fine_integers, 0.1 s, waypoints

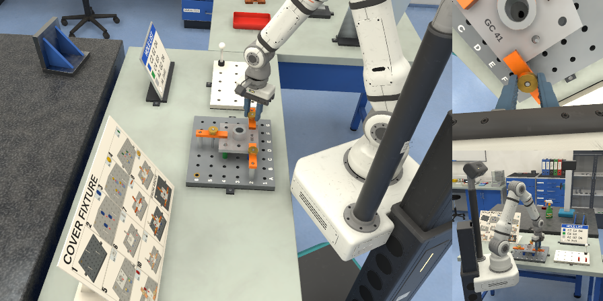R 394 206 946, 0 0 -100, 83 56 0, 27. Base. Camera -497 773 1816, 63 -34 -70, -44 -90 4
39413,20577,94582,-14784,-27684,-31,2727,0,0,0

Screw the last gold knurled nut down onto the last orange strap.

39510,20618,94568,-26021,-17569,-43,1924,110,2,4
